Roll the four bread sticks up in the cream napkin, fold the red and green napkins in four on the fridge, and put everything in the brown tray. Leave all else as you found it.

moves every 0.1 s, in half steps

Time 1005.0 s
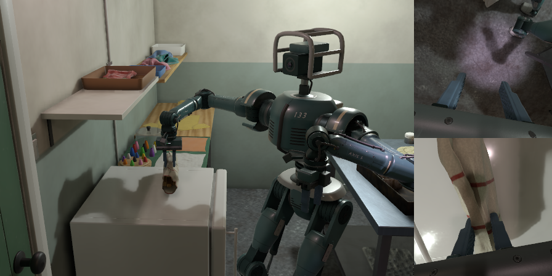C519 R459671666500600500400500498025e497610729 L578645521500600500572500570056e649615513

R503498515500502500500 B500501507
R503498511 B501501505
R501500510500502500500 B501501504
B500501503
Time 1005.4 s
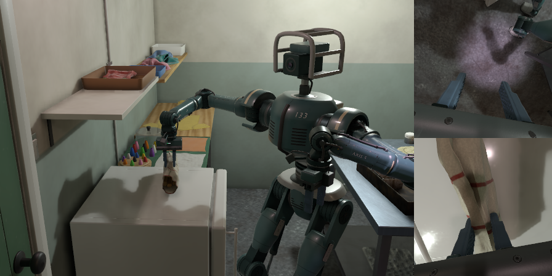C519 R459671666500600500400500497025e498610729 L580645520500600500571500571056e651615513

R500500504
hold
hold
hold
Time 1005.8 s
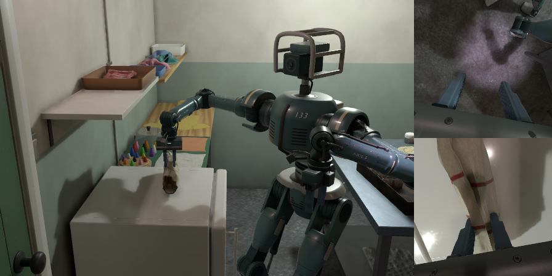C519 R459671666500600500400500497025e498610729 L581645520500600500571500571056e652615513

hold
hold
hold
hold
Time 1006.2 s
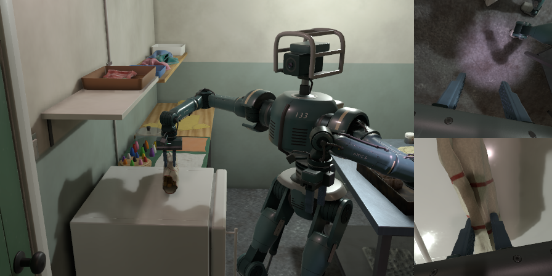C519 R459671666500600500400500497025e498610729 L581645520500600500571500571056e652615513

R503498499
R506494501
R508492502
R511490502
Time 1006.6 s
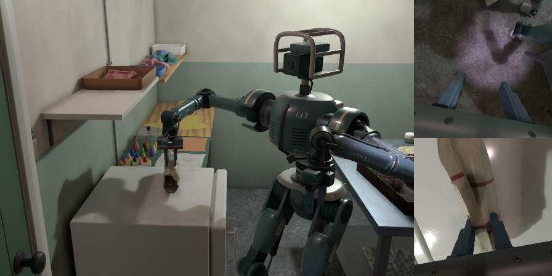C519 R460670666500600500400500497025e499609729 L581645520500600500571500571056e652615513

R512490503
R512490503500502500500
R512490503
R512490503
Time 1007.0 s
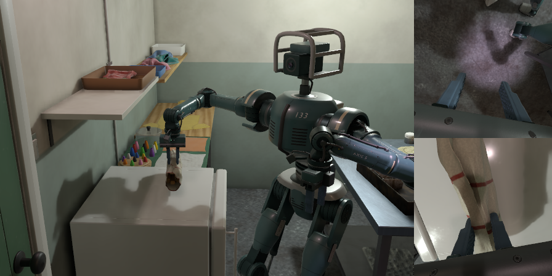C519 R463668666500600500400500498025e500609731 L581645520500600500571500571056e652615513

R511490502
R511490502
R511490502
R512490503
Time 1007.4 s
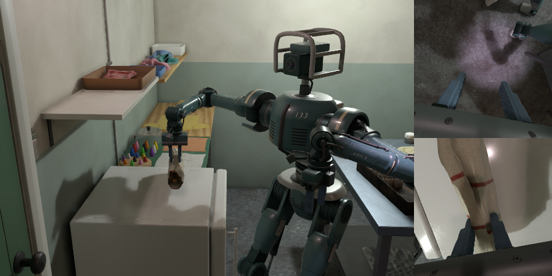C519 R465666667500600500400500498025e501609732 L581645520500600500571500571056e652615513

R512490503
R511490502
R509492501500502500500
R506494501
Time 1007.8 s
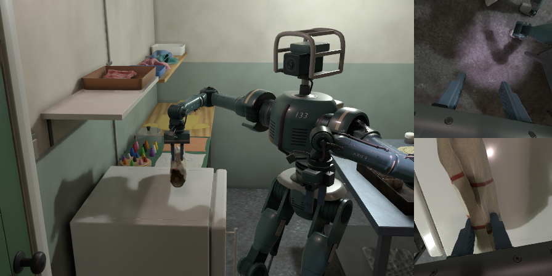C519 R468664667500600500400500499025e503608733 L581645520500600500571500571056e652615513

hold
hold
hold
hold
hold
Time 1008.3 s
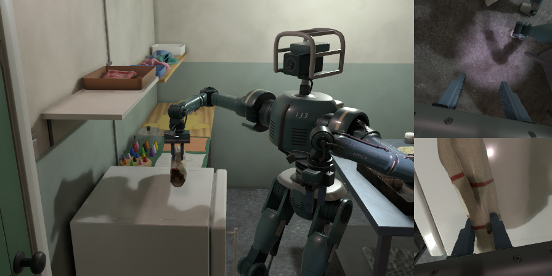C519 R468664667500600500400500499025e503608733 L581645520500600500571500571056e652615513

R500500500
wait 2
R500496500 L500496500
R500484500e500486500 L500484500e500484500
R500468500e500468500 L500468500e500468500
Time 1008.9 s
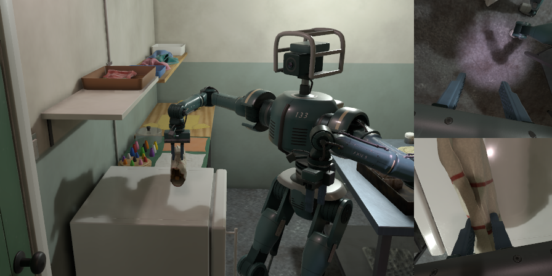C519 R468663667500600500400500499025e503607733 L581643520500600500571500571056e652614513

R500456500e500458500 L500456500e500458500
R500450500e500458500 L500450500e498456499
R500450500e500458500 L500452500e498458499
R500454500e500458500 L500456500e500458500
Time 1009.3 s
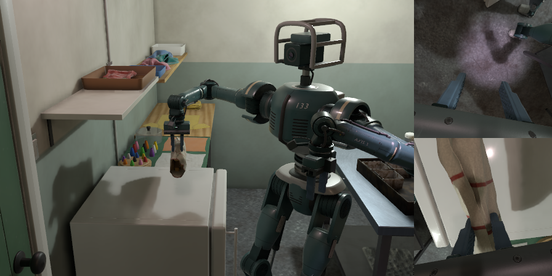C519 R468653667500600500400500499025e503598733 L581633520500600500571500571056e651604513

R500458500e500458500 L500458500e500458500
R500460500e500458500 L500460500e502458501
R500460500e500458500 L500460500e502458501
R500464500e500456500 L500464500e503458502
